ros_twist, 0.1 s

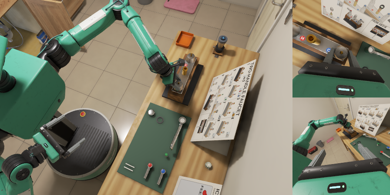R 389 -54 1180, 27 90 -35, 91 -36 -23, 110. L 656 412 938, 48 13 -87, 27 -96 0, 46. Base. Camera 798 -145 1937, -24 38 -90, 91 40 -7

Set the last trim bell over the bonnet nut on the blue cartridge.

right_twist: {linear: {x: 0.000, y: 0.000, z: 0.000}, angular: {x: 0.00, y: 0.00, z: 0.00}}
right_gripper: {position: 0.110}
left_twist: {linear: {x: 0.000, y: -0.002, z: -0.024}, angular: {x: 0.00, y: 0.00, z: 0.00}}
left_gripper: {position: 0.036}
cmd_vel: {linear: {x: 0.000, y: 0.000}, angular: {z: 0.00}}
